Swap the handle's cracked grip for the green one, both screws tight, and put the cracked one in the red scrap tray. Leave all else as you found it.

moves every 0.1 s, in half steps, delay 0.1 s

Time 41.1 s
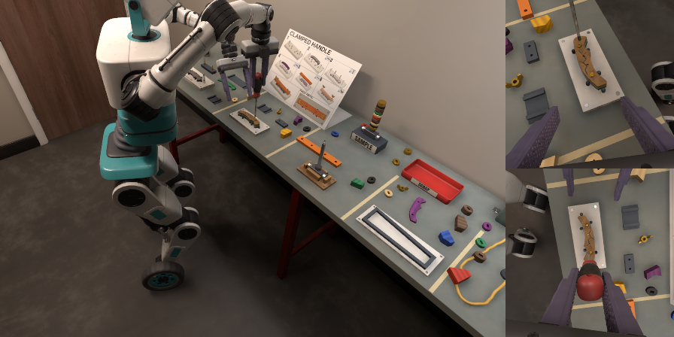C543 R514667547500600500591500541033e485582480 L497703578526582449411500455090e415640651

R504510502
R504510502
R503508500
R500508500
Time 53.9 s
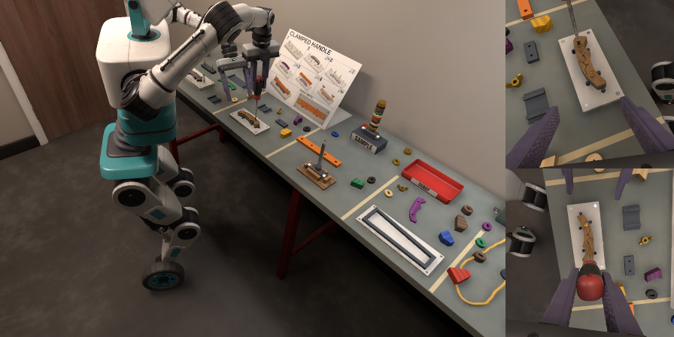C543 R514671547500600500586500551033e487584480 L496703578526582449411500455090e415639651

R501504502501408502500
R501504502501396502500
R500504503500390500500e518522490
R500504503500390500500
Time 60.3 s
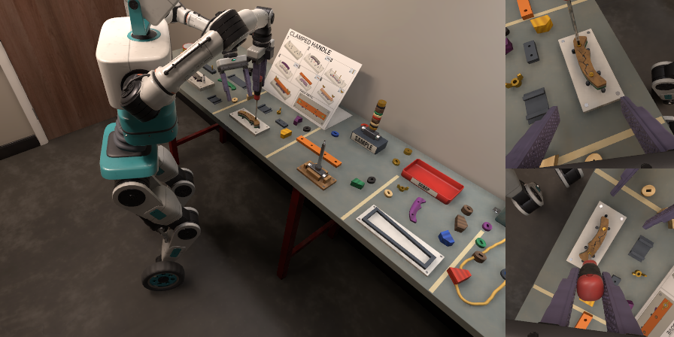C543 R515670548500600500538500592033e490587478 L497703578526582449411500455090e415639651

R500504503501390502500
R500504503501390502500e515522493
R500504503501390502500
R498504501500390500500 L500500500
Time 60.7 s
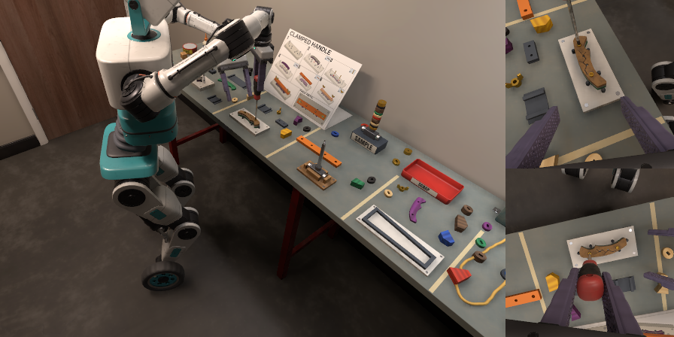C543 R514670548500600500448500586033e495594477 L496703578526582449411500455090e415640651

R498504501500390500500
R498504501501390502500
R497504500501390502500
R497504500501390502500e510516494
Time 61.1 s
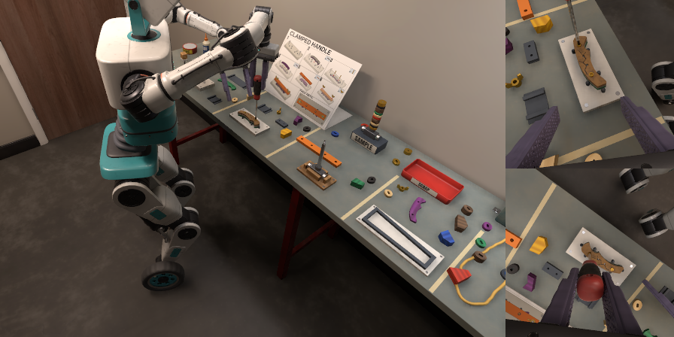C543 R514670549500600500405500530033e497598476 L496703578526582449411500455090e415639651

R497504500501390502500
R497504500500390500500
R497504500500388500500
R499504498501388502500
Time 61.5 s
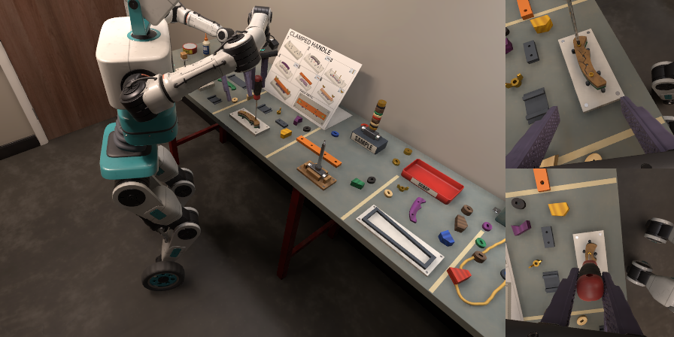C543 R513670549500600499414500449033e499601475 L496703578526582449411500455090e415639651

R500504497501390502500
R500504497501390502500
R500504497501390502500e506514492
R500504497501392502500
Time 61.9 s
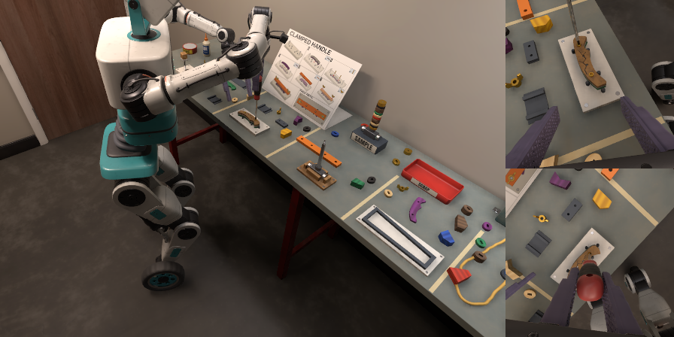C543 R513670548500600500480500402033e501606474 L496703578526582449411500455090e415639651

R500504497500400500500
R499504498500416500500
R500502500
R500500500500498500500
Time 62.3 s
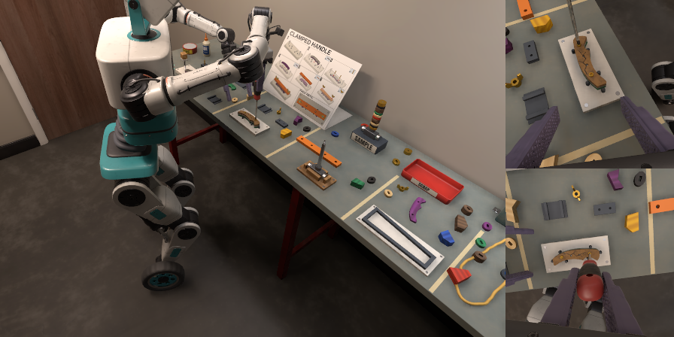C543 R513670547500600500545500411033e502608473 L497703578526582449411500455090e415639651

R500494500501510502500
R500490500501510502500
R498490501500532500500
R498496501500560500500
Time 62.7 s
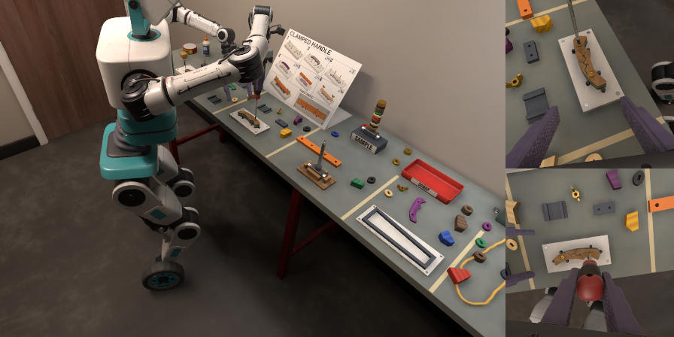C543 R513669547500600500536500407033e502608473 L497703578526582449411500455090e415639651

R500500503500584500500
R500500503500600500500e493480504
R500498503500608500500
R500498503500608500500
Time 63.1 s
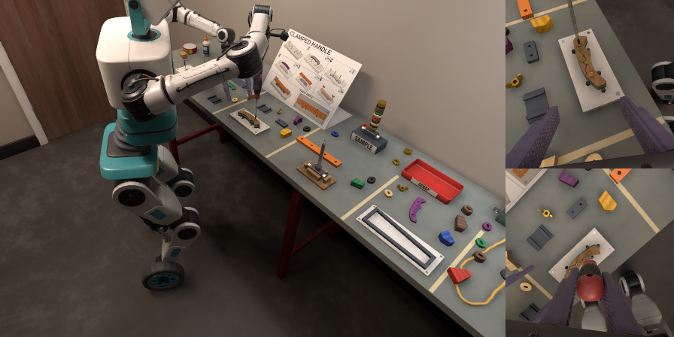C543 R513669548500600500460500408033e500604474 L497703578526582449411500455090e415639651

R503500503500608500500
R503500503500608500500
R501498502500608500500e488478505
R503498500500608500500
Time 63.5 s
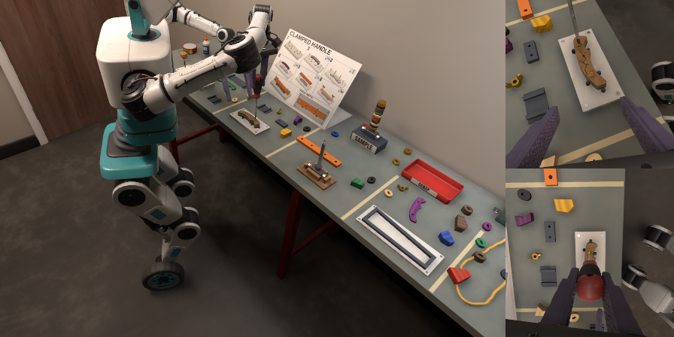C543 R513669549500600500409500458033e499602475 L497703578526582449411500455090e415639651

R503500500500608500500
R503500500500608500500
R503498500499610498500
R503500500499610498500
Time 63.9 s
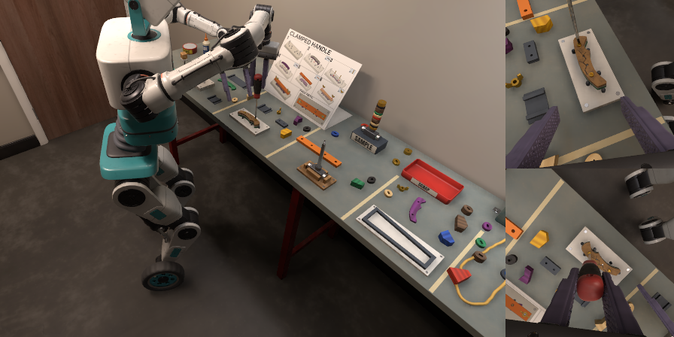C543 R514669549500600500412500548033e496596476 L497703578526582449411500455090e415640651

R502500499500608500500e484474506
R503498497500608500500
R503498497500608500500
R500500497500608500500
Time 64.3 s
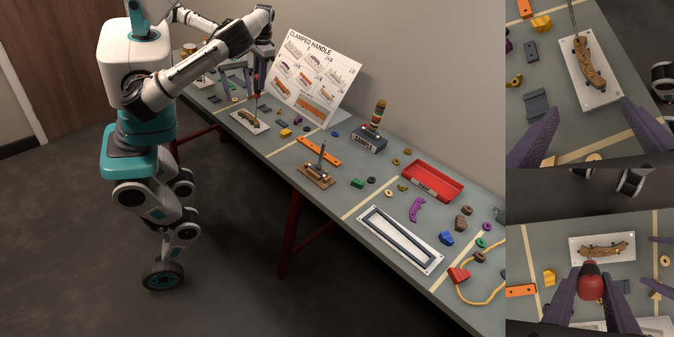C543 R515669548500600500476500597033e493591477 L497703578526582449411500455090e415640651

R500500497499608498500
R500498497499608498500
R499500498500608500500
R497500497500606500500e476474512
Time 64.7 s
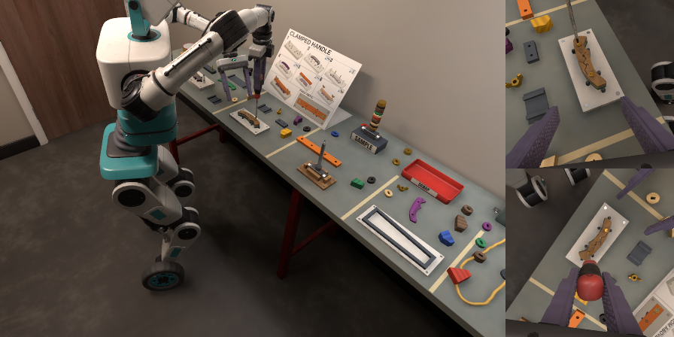C543 R515669548500600500547500588033e490588478 L497703578526582449411500455090e415640651

R500498497500594500500
R499498498500574500500
R499500498498542501500
R500500500500514500500
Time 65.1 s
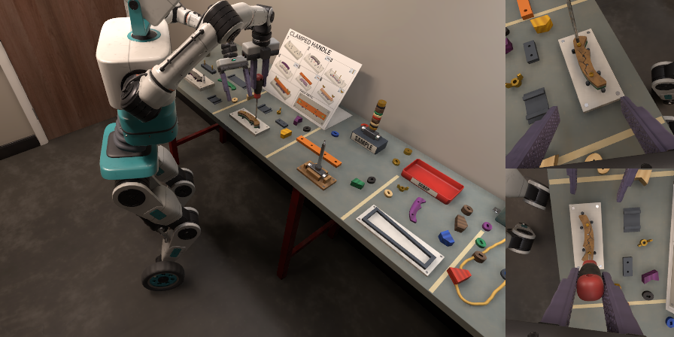C543 R514669547500600500590500543033e486583480 L497703578526582449411500455090e415640651

hold
R500500500500500500500
hold
R500504500
R500508500
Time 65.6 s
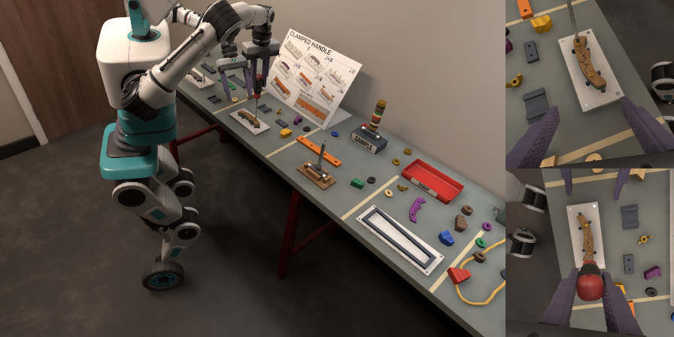C543 R514669547500600500591500541033e486583481 L497703578526582449411500455090e415640651

R500508500
R500508500500494500500
R500504500500464500500
R501504502500432500500
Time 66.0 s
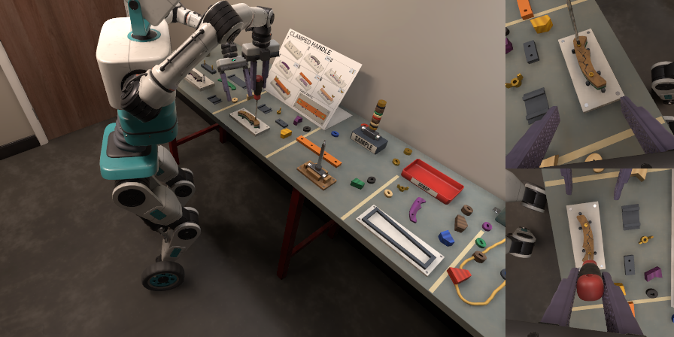C543 R514670547500600500591500542033e486583481 L496703578526582449411500455090e415640651

R501504502501408502500
R501504502501396502500
R501504502501390502500
R500504503500390500500e519522492
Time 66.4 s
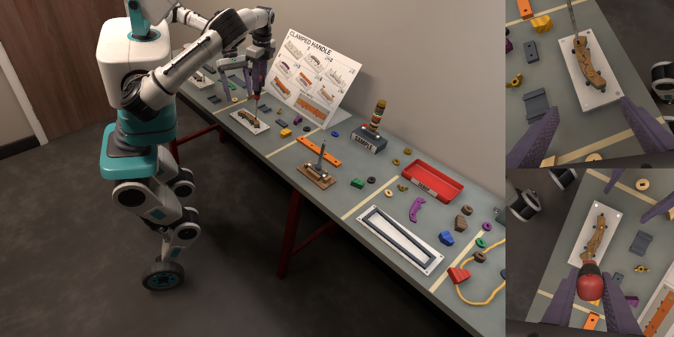C543 R515670548500600500548500588033e490588479 L496703578526582449411500455090e415640651

R500504503500390500500
R500504503501390502500
R500504503501390502500
R498504501501390502500e512520492
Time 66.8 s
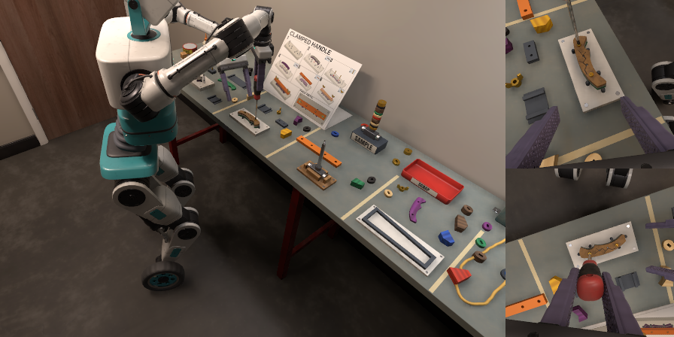C543 R515670548500600500457500590033e495594477 L496703578526582449411500455090e415639651

R497504503503390500500
R496504501502390499500
R497504500500390500500
R498504501501390502500
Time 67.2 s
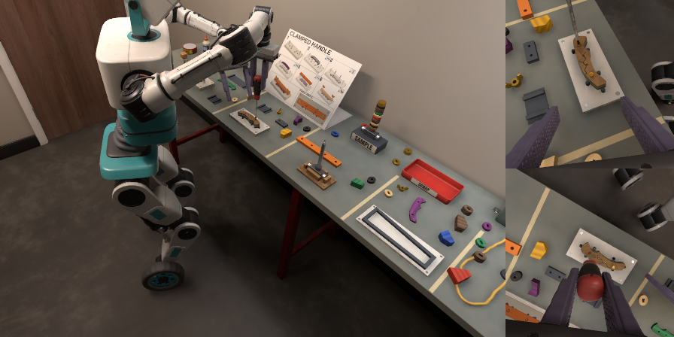C543 R514670549500600500408501539033e497597476 L496703578526582449411500455090e415640651

R499504498501390502500
R497504500501390502500e509516495
R497504500500390500500
R499504498500390500500
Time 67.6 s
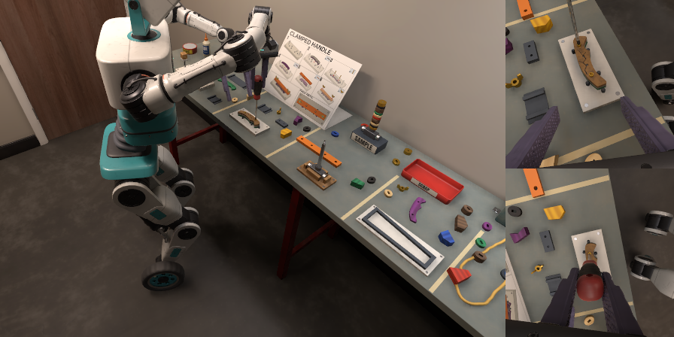C543 R513670548500600500409500459033e499601475 L497703578526582449411500455090e415639651

R500504497501390502500
R500504497501390502500
R500504497501390502500
R500504497500390500500
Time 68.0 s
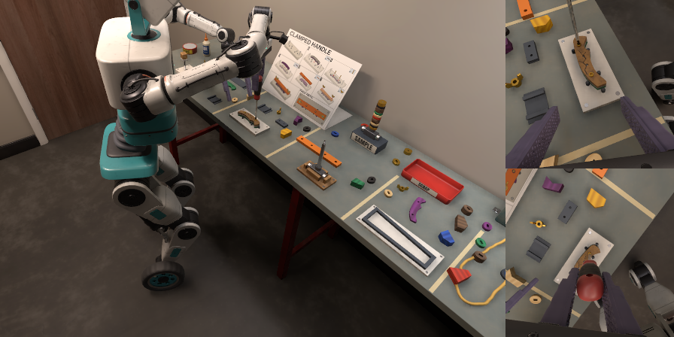C543 R513670548500600500479500402033e501606474 L496703578526582449411500455090e415639651

R500504497500400500500e505510496
R500504497500416500500
R500502500500458500500
R500500500500498500500
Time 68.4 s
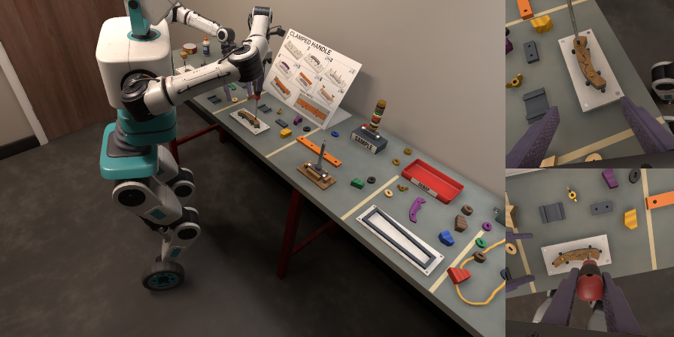C543 R513670547500600500541500409033e502608473 L496703578526582449411500455090e415639651

R500494500500510500500
R500490500500510500500
R498490501500532500500
R498496501500560500500
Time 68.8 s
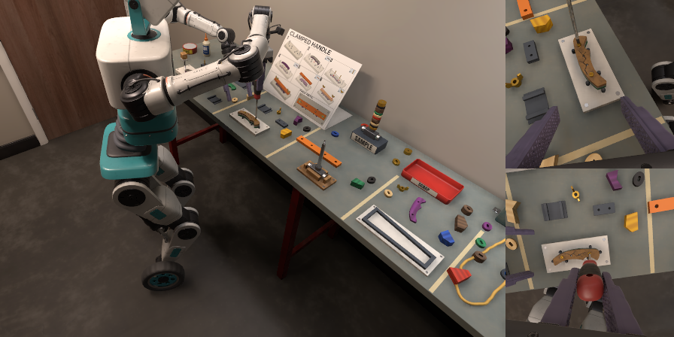C543 R513669547500600500536500407033e502607474 L497703578526582449411500455090e415639651

R500500503500584500500
R500500503500600500500
R500498503500608500500e491480502
R500498503500608500500
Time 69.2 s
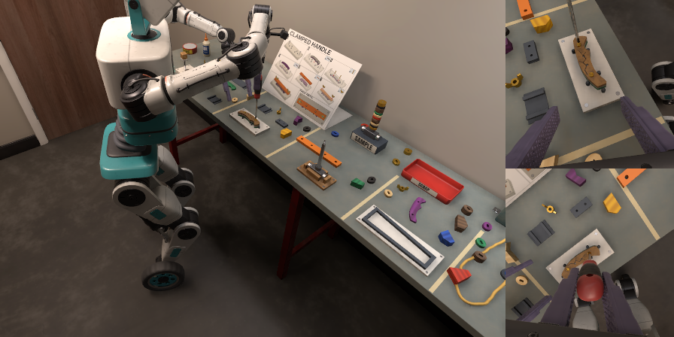C543 R513669548500600499470499405033e500604474 L497703578526582449411500455090e415639651

R503498503502608499500
R503500503502608499500
R501500502500608500500e490480503
R501500502500608500500
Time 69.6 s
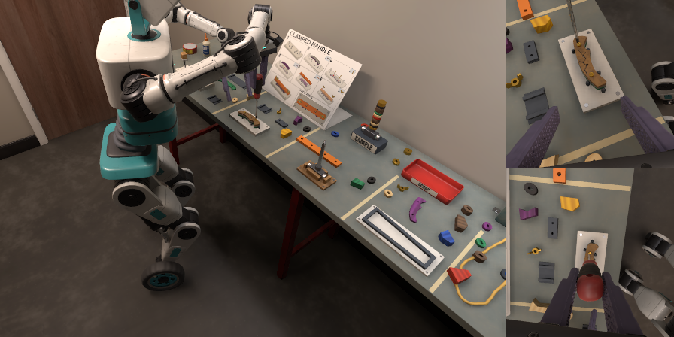C543 R513669548500600500414500449033e499602475 L497703578526582449411500455090e415639651

R503500500500608500500
R503500500500608500500
R503498500500610500500e487476503
R503498500500610500500
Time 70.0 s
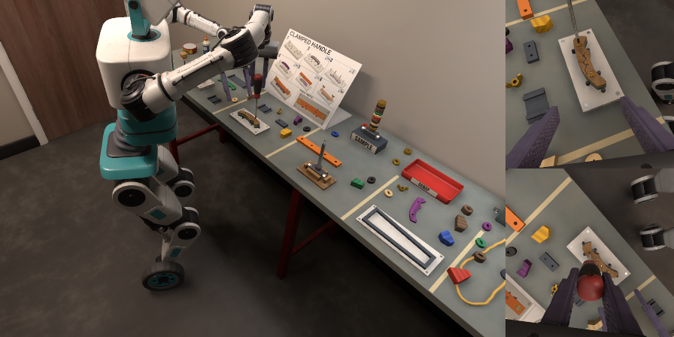C543 R514669549500600500408500538033e496596476 L497703578526582449411500455090e415639651

R503498497500608500500
R503500497499608498500
R502500499499608498500
R500500497500608500500e480474507
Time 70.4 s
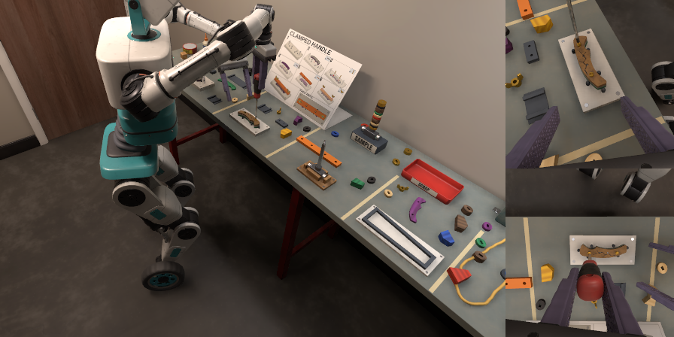C543 R515669548500600500457500590033e494593477 L497703578526582449411500455090e415639651

R500500497500608500500
R500498497500608500500
R500498497500608500500
R499500496500606500500
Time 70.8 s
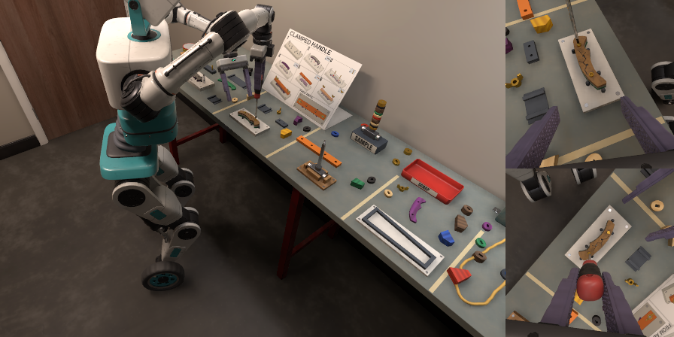C543 R515669548500600500547500588033e489586478 L497703578526582449411500455090e415640651

R497500497500594500500
R499498498498574501500
R499498498498542501500
R500500500500514500500
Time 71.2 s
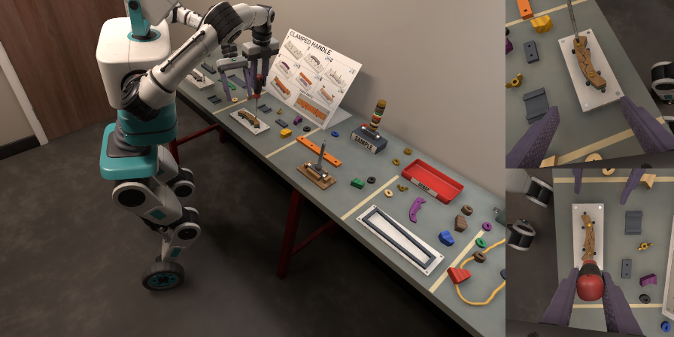C543 R514669547500600500588500547033e486583480 L497703578526582449411500455090e415640651

hold
R500500500500500500500
hold
R500504500
R500508500
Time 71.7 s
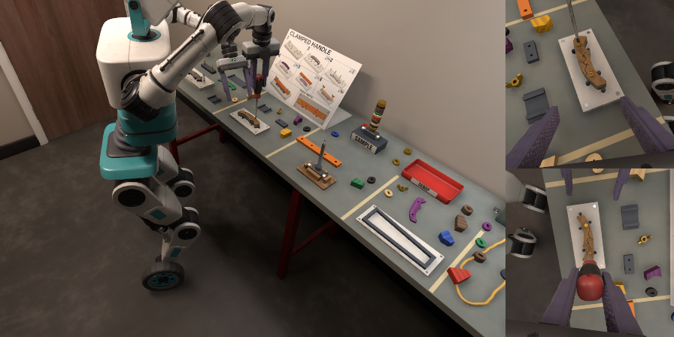C543 R514669547500600500591500541033e486583480 L497703578526582449411500455090e415640651

R500508500
R500508500500496500500
R500504500500468500500
R501504502500436500500
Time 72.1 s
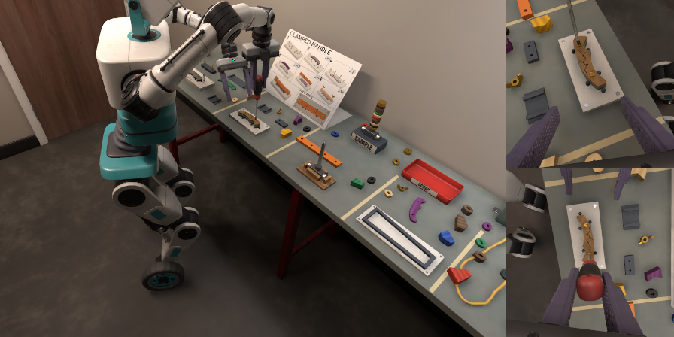C543 R514670547500600500589500545033e487584480 L496703578526582449411500455090e415640651

R501504502500412500500
R501504502500398500500
R501504502501392502500e521522490
R501504502501390502500
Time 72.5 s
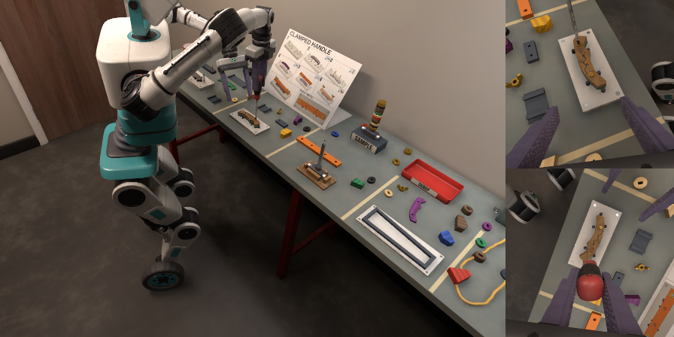C543 R514670548500600500550500586033e490588479 L496703578526582449411500455090e415640651

R500504503500390500500
R498504504500390500500
R500504503501390502500
R498504501501390502500
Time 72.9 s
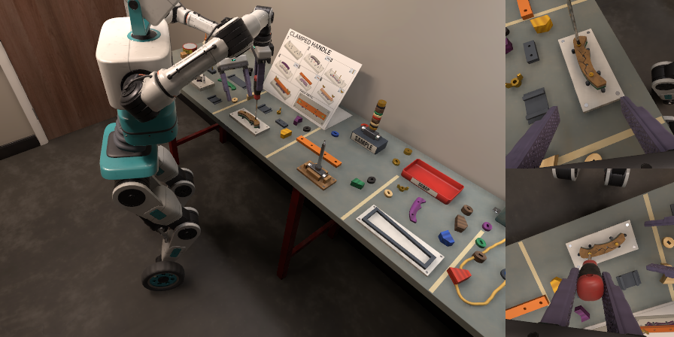C543 R514670548500600499470501595033e494592477 L496703578526582449411500455090e415639651

R498504501501390502500e512518492
R496504501501390502500
R496504501500390500500
R497504500500390500500
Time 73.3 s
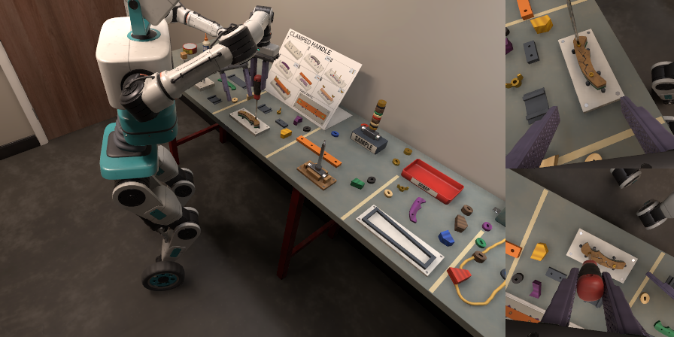C543 R514670549500600500406500533033e497598476 L496703578526582449411500455090e415639651

R497504500501390502500
R499504498501390502500
R499504498501390502500
R499504498500392500500e506514495
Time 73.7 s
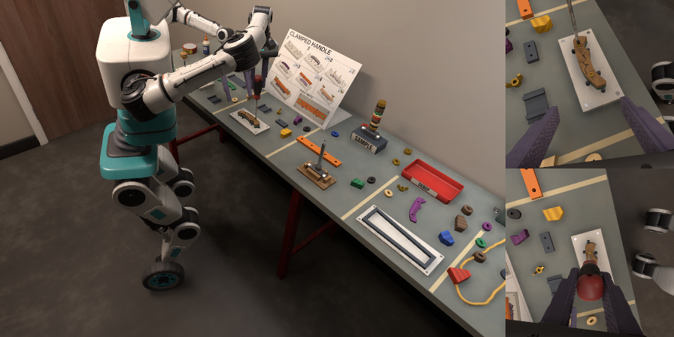C543 R513670548500600500412500452033e500603475 L496703578526582449411500455090e415639651

R499504498500404500500
R499504498500424500500
hold
R500502500501500502500
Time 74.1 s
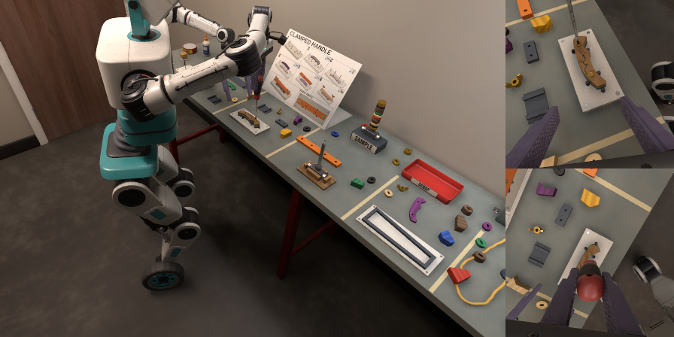C543 R513670548500600500457500410033e500604474 L496703578526582449411500455090e415639651

R500500500500510500500
R498500501500504500500
hold
R500498500
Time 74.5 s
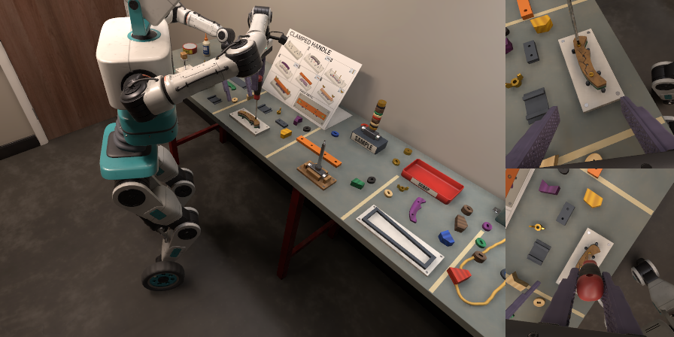C543 R513670548500600500454500411033e500604474 L497703578526582449411500455090e415639651

R500496500
R500494500
R500492500
R500492500500504500500
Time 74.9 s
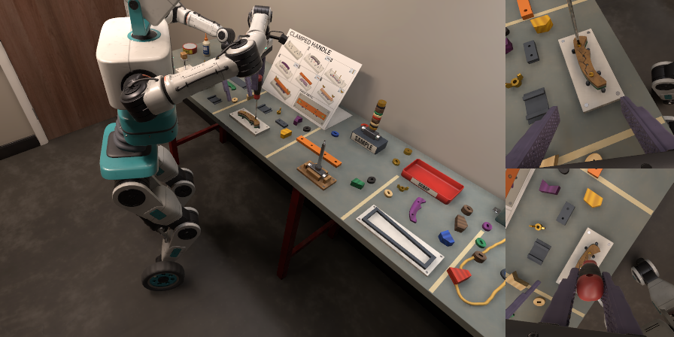C543 R513669548500600500454500411033e500604474 L497703578526582449411500455090e415639651

R500494500500526500500
R501500502500552500500
R501500504500578500500
R500498506500594500500
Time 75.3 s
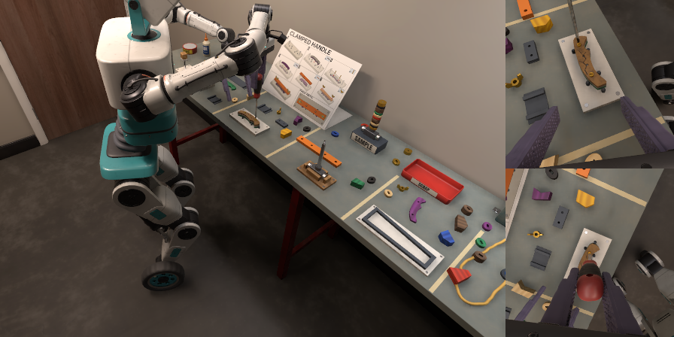C543 R513669548500600500431500428033e500602475 L497703578526582449411500455090e415639651

R497496508500600500500e487476509
R492496512500602500500
R490494516500602500500
R489494518500602500500
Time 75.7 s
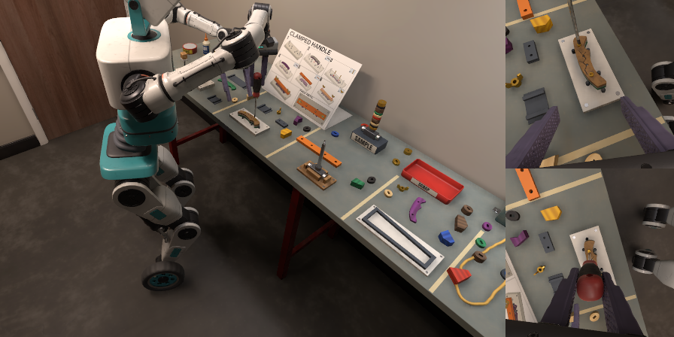C543 R512668550500600500401500486033e497599477 L497703578526582449411500455090e415640651

R487496519500602500500
R484498521500602500500
R484498521499602498500
R483500520499602498500e476474524
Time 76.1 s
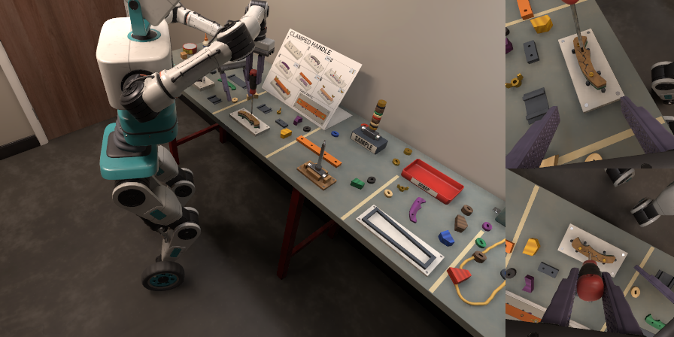C543 R509667554499600500420499560033e494595481 L497703578526582449411500455090e415640651

R483502520502602499500
R484504519500604500500
R485504516500604500500
R486504515500602500500
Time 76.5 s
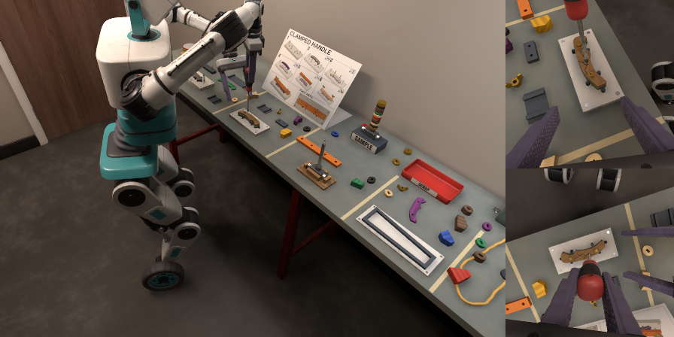C543 R505668559500600500496500600033e488589487 L497703578526582449411500455090e415639651

R489504509500602500500
R492504507500602500500
R494502502500602500500
R494500500500600500500e487488506
